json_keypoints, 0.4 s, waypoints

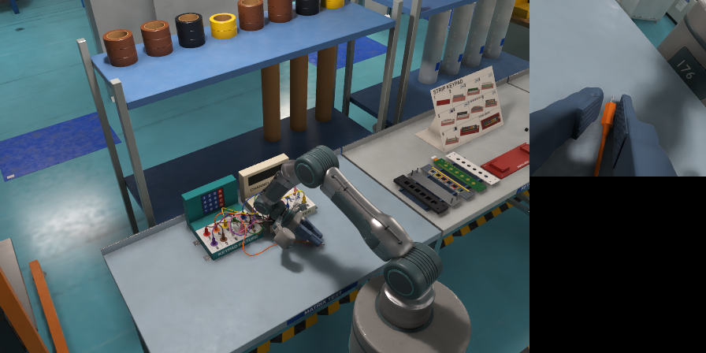R 460 -19 21, -70 -45 -55, -64 74 21, 18. Base. Camera -483 817 1347, 65 -42 -63, -57 -82 -3
{"arm": {"points": [544.9, 34.9, 86.3, 472.4, -33.4, 16.7, 448.1, -5.1, 24.7]}, "base": [0.0, 0.0, 0.000]}

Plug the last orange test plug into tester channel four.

{"arm": {"points": [545.1, 33.5, 83.9, 468.0, -29.6, 15.3, 449.3, -6.7, 22.0]}, "base": [0.0, 0.1, 0.000]}
